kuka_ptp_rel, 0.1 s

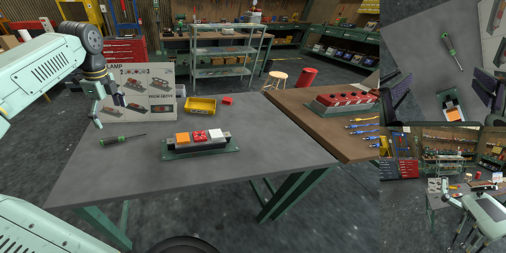R joints -73 116 78 87 68 101 -92, 701 224 184, 4 6 -100, 96 -29 2, 120. Torso joints 617. Base. Head -7 40. Camera 240 -10 496, 76 -9 -64, -11 -99 0

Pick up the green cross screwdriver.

PTP_REL {A1 0.22, A2 -0.14, A3 0.40, A4 -0.64, A5 0.02, A6 -0.06, A7 -0.49}
GRIP(79.9)
